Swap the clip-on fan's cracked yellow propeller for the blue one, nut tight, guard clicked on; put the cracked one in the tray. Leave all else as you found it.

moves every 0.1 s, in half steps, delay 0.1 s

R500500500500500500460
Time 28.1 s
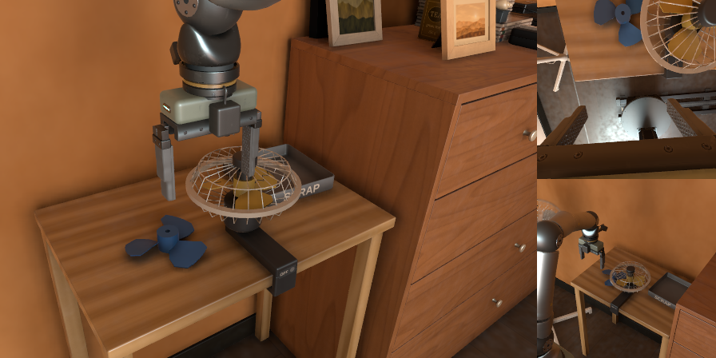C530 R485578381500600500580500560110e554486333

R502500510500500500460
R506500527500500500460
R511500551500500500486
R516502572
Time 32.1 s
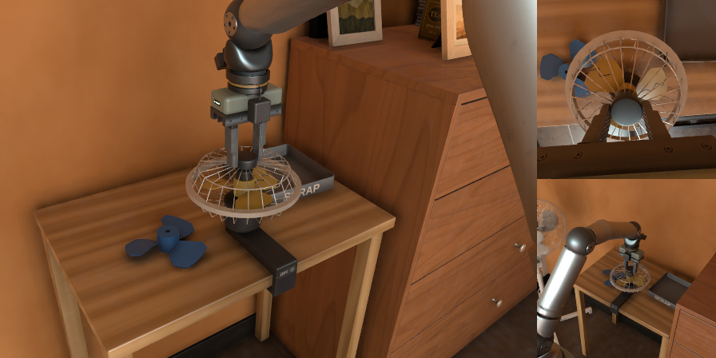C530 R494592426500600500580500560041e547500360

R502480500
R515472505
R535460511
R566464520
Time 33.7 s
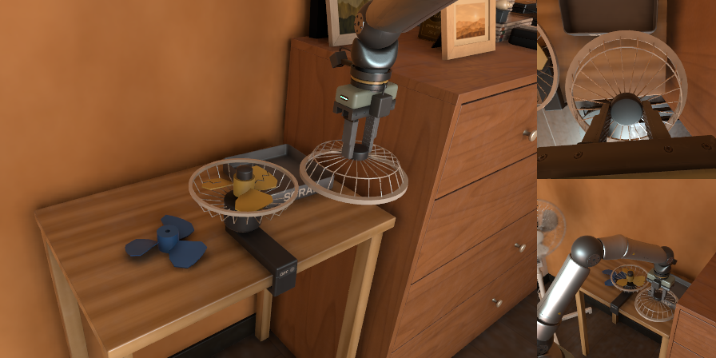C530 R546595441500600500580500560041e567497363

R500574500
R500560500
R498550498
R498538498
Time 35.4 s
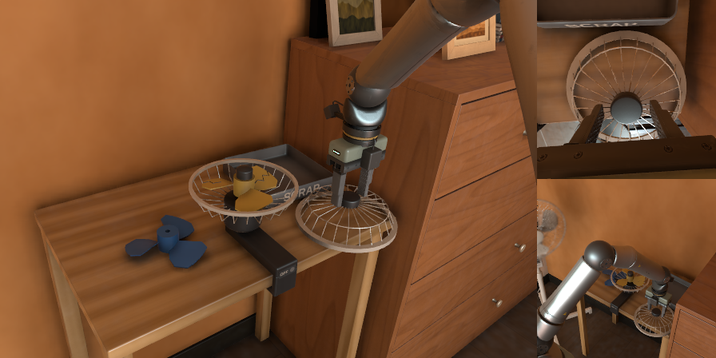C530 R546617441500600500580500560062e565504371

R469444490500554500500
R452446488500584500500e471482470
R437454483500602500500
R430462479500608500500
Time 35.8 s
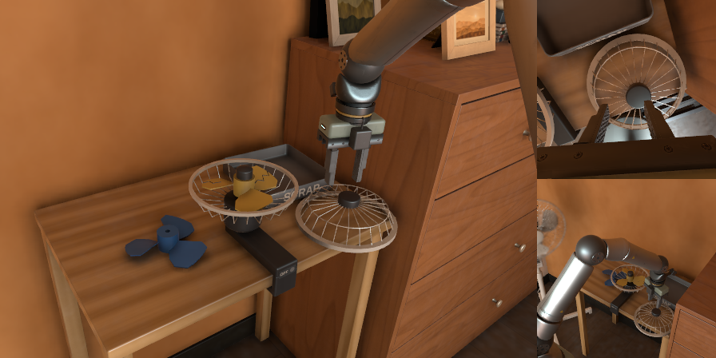C530 R540605439500600500597500524047e561499365

R423470476500608500500
R423472478500608500500
R423474476500608500500
R421476477500608500500
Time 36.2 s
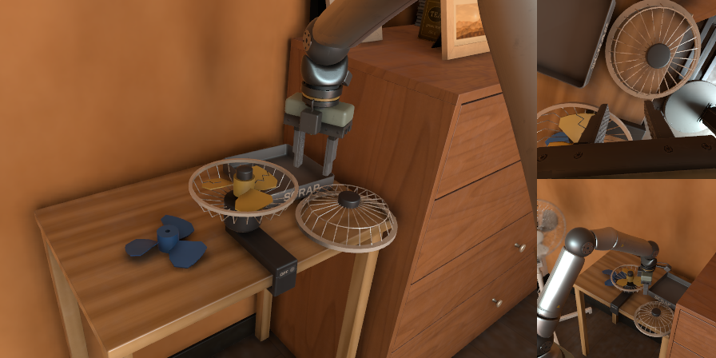C530 R523598434500600500583500444047e550498358

R423478478500608500500
R430480479500608500500
R436484481500608502500
R443490484500606502500
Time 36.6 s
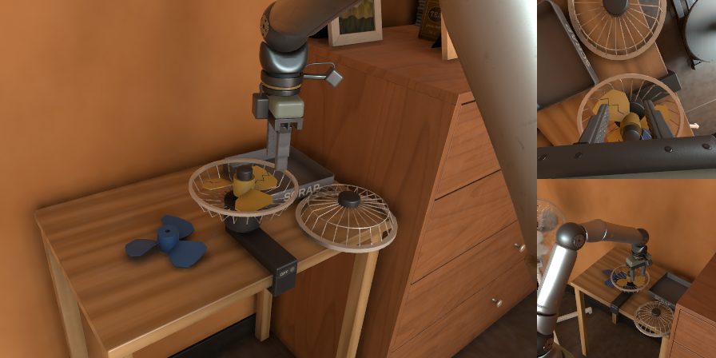C530 R506593429501600500515500401047e539499353

R454498486500594500500
R462506488500578500500
R476518493500552500500
R489530498500522500500
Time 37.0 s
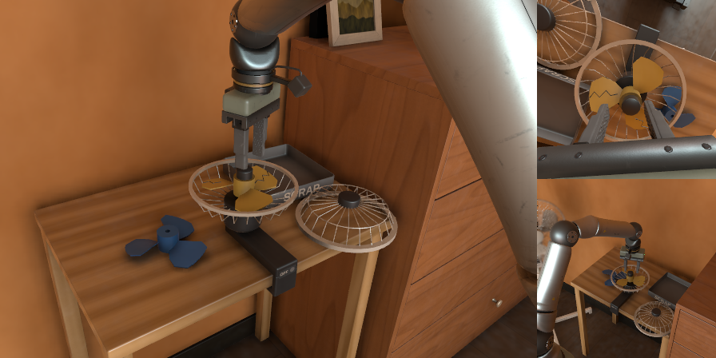C530 R496592426500600500447500415047e530502349

R498532500
R500522500
R500510500500500500460
R500504500500500500460
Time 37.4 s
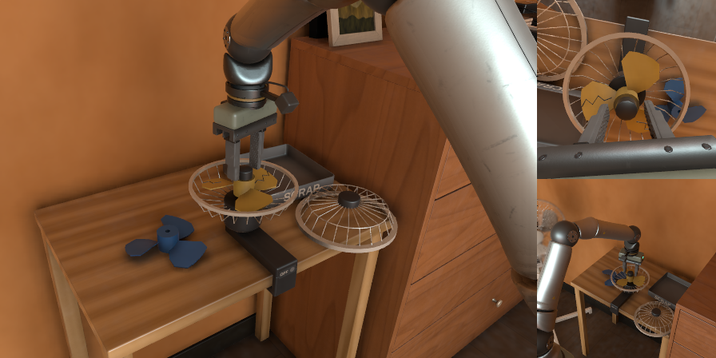C530 R494598426500600500438500421047e528504350

R500500500500500500467
hold
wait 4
R500500500500452500500
R500500500500406500500
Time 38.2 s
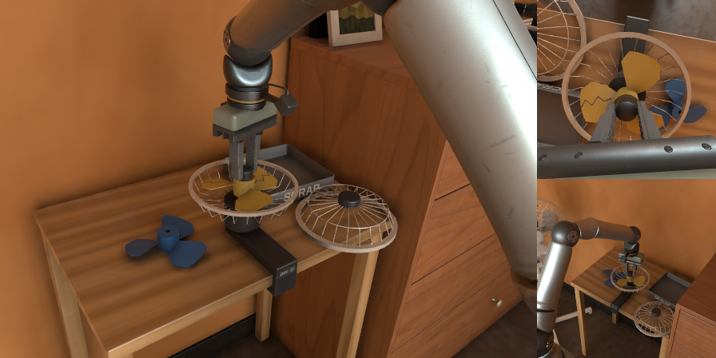C530 R494598426500600500438500421028e528504350

R502500500500392500500
R500500500500390500500
R500500500500390500500
R500500500500392500500
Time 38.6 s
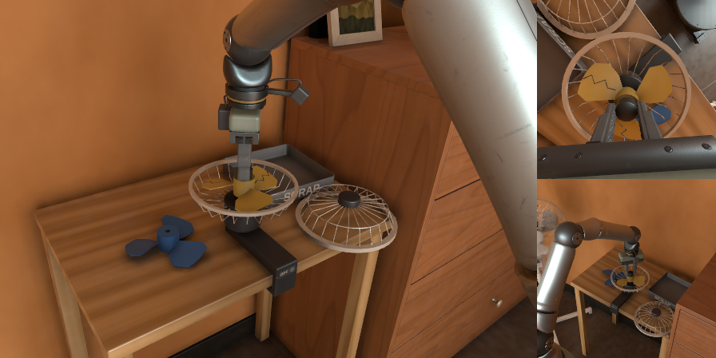C530 R494598426500600500511500401028e533503353

R500500500500392500500
R500500500500390500500
R500500502500390500500
R500500502500392500500
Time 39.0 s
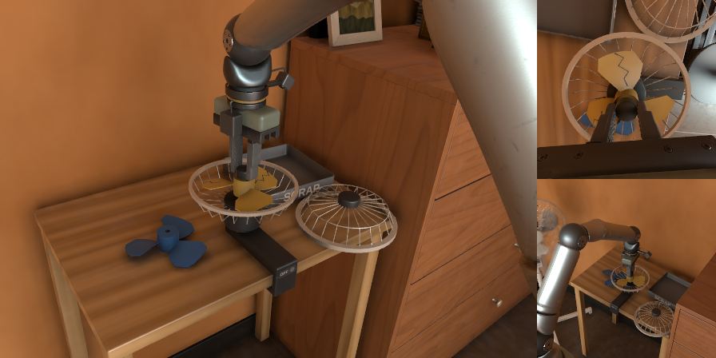C530 R494598426500600500581500442028e538502356

R500500502500392500500
R500500502500392500500
R500500502500392500500
R500500502500390500500e527502521
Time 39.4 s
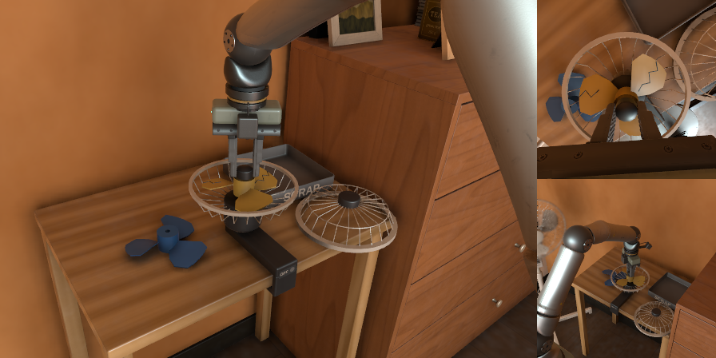C530 R494598426500600500598500521028e543501359

R500500500500390500500
R500500500500392500500
R498500500500392500500
R498500500500392500500
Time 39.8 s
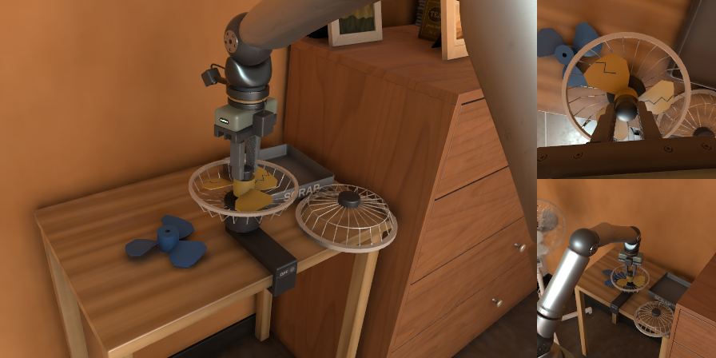C530 R495598426500600500550500587028e548502363

R498500500500390500500
R500500500500390500500
R500500500500392500500
R500500500500392500500
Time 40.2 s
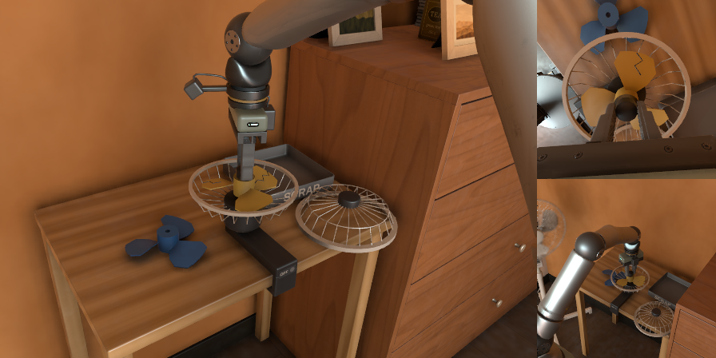C530 R495598426500600500469500595028e553503367

R500500500500390500500
R500500500500390500500
R500500500500392500500
R500500498500400500500
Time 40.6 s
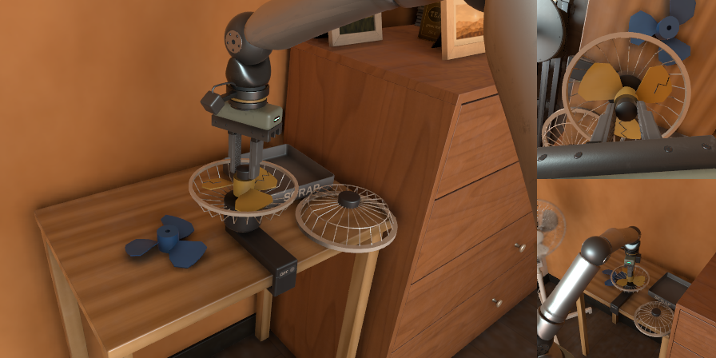C530 R494598426500600500408500540028e558505371

R500500498500438500500
R500500500500478500500
hold
hold
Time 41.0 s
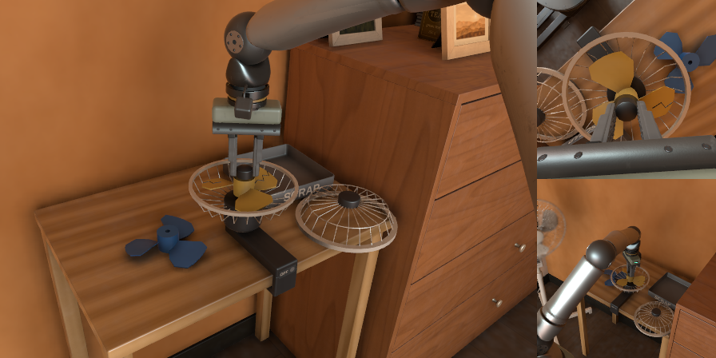C530 R494598426500600500400500493028e561507374

R500500500500502500511
Re505502503
hold
R500500500
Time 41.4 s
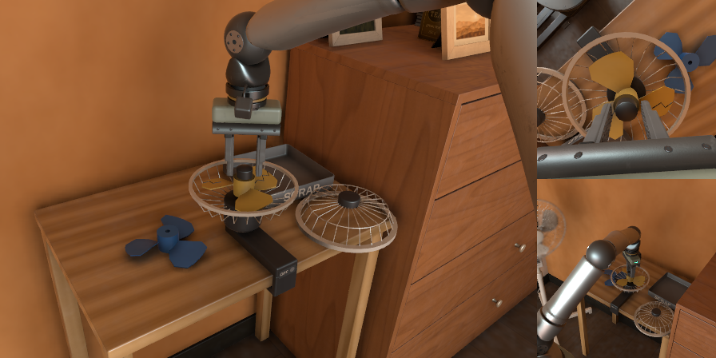C530 R494598426500600500400500493039e561507374

R500500498500508500500
R500500500500546500500
R500500500500586500500
R500498500500606500500
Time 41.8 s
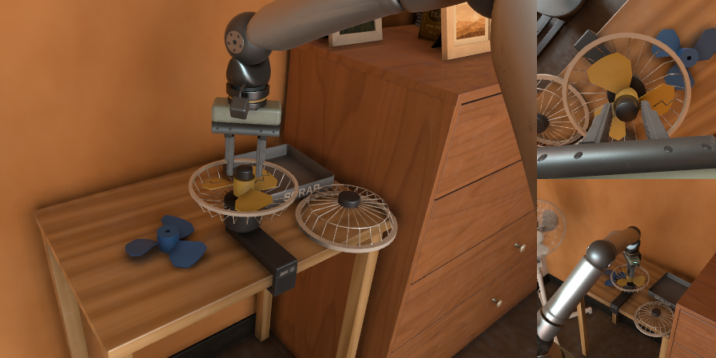C530 R495598426500600500400500508039e560506373

R500500500500608500500
R500500500500608500500
R500500500500608500500
R500500500500610500500
